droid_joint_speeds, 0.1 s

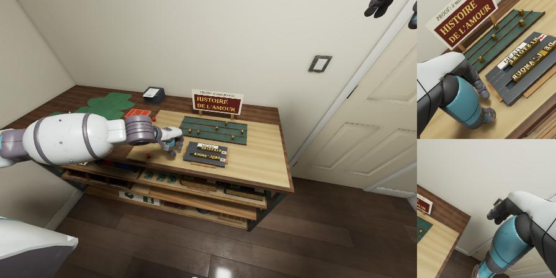R joints 113 56 -55 108 -102 104 -134, 630 -288 584, 0 0 -100, 100 0 0, 119, tips 21 -14 152, 30 130 154, 6 130 155. L joints 70 72 -76 131 39 -58 56, 546 254 78, 0 0 -100, -97 24 0, 11, tips 21 -36 153, 23 -80 155, 9 -54 92. Torso joints 532. Base. Head 12 47. Camera 152 17 628, 66 14 -74, 20 -98 0

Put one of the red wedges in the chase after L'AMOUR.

[0.01, -0.01, 0.00, 0.01, 0.00, 0.01, 0.01, 0.00, 0.000, 0.000, 0.000, 0.000, 0.000, 0.000, 0.000, 0.000, 0.000, 0.01, 0.54, -0.08, -0.26, 1.11, 0.97, -1.78, 0.91, 0.000, 0.000, 0.000, 0.000, 0.000, 0.000, 0.000, 0.000, 0.000, 0.000, 0.000, 0.000, 0.00, 0.00, 0.00]
